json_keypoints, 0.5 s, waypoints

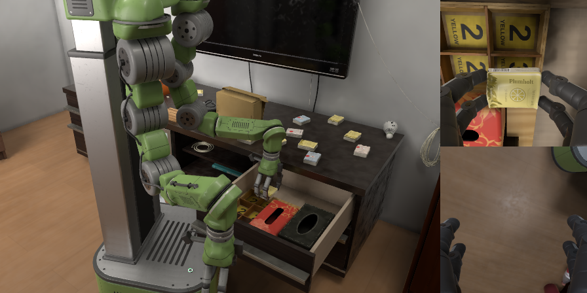R 319 -415 545, 0 0 -100, 0 100 0, 126, tips 18 -74 147, 18 74 147, -18 74 147, -18 -74 147. L 368 178 420, -1 0 -100, 39 92 -1, 62, tips 19 39 146, 18 -39 147, -18 -40 147, -18 40 147. Base. Camera 472 -1061 1271, -20 86 -47, 97 23 0
{"right": {"points": [318.7, -415.3, 664.7, 318.5, -488.2, 544.6, 318.5, -342.1, 544.8], "thumb": [18.4, -73.8, 146.7], "index": [18.4, 73.7, 146.7], "middle": [-18.4, 73.7, 146.7], "ring": [-18.4, -73.7, 146.7]}, "left": {"points": [369.6, 178.5, 539.5, 384.0, 216.2, 419.3, 351.8, 140.5, 419.8], "thumb": [18.6, 39.2, 146.3], "index": [18.4, -39.1, 146.8], "middle": [-18.4, -39.7, 147.0], "ring": [-18.4, 39.9, 147.0]}, "base": [0.0, 0.0, 0.000]}

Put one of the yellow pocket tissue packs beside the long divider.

{"right": {"points": [318.8, -415.3, 664.6, 318.5, -488.2, 544.5, 318.5, -342.1, 544.8]}, "left": {"points": [367.5, 178.7, 501.6, 382.7, 215.7, 381.6, 351.3, 142.0, 381.6], "index": [18.4, -37.1, 146.7], "middle": [-18.4, -38.3, 146.8], "ring": [-18.4, 39.1, 146.5]}}
